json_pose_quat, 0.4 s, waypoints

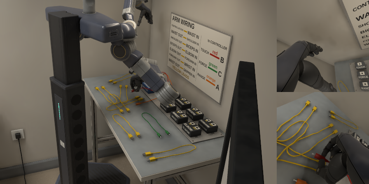R 311 -48 865, -7 1 -100, 21 98 -1, 1, tips 18 34 107, 18 56 108, 7 45 62, -10 43 55, -22 42 51. L 575 160 1214, 0 0 -100, -100 0 0, 96, tips 15 12 123, 21 -106 124, 4 -106 125, -13 -107 122, -28 -104 102. Base. Camera -784 -1248 1637, 62 66 -43, 74 -67 3
{"right": {"position": [0.311, -0.048, 0.865], "rotation": [0.036, -0.107, -0.994, -0.001], "gripper": 0.001, "thumb": [0.018, 0.034, 0.107], "index": [0.018, 0.056, 0.108], "middle": [0.007, 0.045, 0.062], "ring": [-0.010, 0.043, 0.055], "little": [-0.022, 0.042, 0.051]}, "left": {"position": [0.575, 0.160, 1.214], "rotation": [0.000, 0.707, -0.707, -0.001], "gripper": 0.096, "thumb": [0.015, 0.012, 0.123], "index": [0.021, -0.106, 0.124], "middle": [0.004, -0.106, 0.125], "ring": [-0.013, -0.107, 0.122], "little": [-0.028, -0.104, 0.102]}, "base": [0.000, 0.000, 0.000]}

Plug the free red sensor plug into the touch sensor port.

{"right": {"position": [0.324, -0.051, 0.923], "rotation": [-0.145, -0.108, -0.983, 0.013], "gripper": 0.000, "thumb": [0.018, 0.044, 0.101], "index": [0.020, 0.047, 0.103], "ring": [-0.011, 0.043, 0.056]}}
